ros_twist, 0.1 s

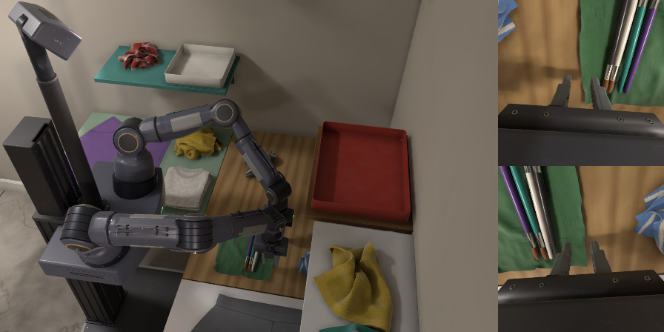R 577 -11 791, -1 0 -100, 100 -5 -1, 30. L 583 116 791, 0 0 -100, -100 6 0, 30. Base. Camera 681 -927 2154, -13 70 -70, 99 16 -2

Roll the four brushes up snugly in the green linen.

right_twist: {linear: {x: 0.010, y: 0.004, z: -0.050}, angular: {x: 0.02, y: 0.03, z: 0.00}}
right_gripper: {position: 0.024}
left_twist: {linear: {x: -0.012, y: 0.002, z: -0.043}, angular: {x: 0.04, y: 0.07, z: 0.00}}
left_gripper: {position: 0.024}
cmd_vel: {linear: {x: 0.000, y: 0.000}, angular: {z: 0.00}}
